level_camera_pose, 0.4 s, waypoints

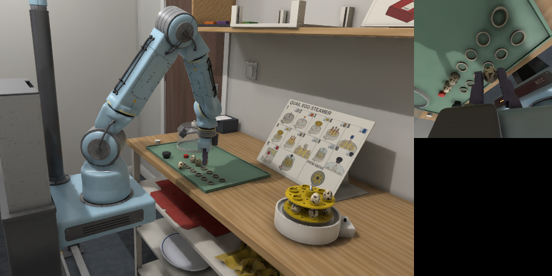R 12 439 1158, -1 100 0, -11 0 -99, 24. Base. Camera 514, 1 30 96, 100 -4 0
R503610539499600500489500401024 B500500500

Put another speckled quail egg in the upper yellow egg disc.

R530602515500600500491500400022
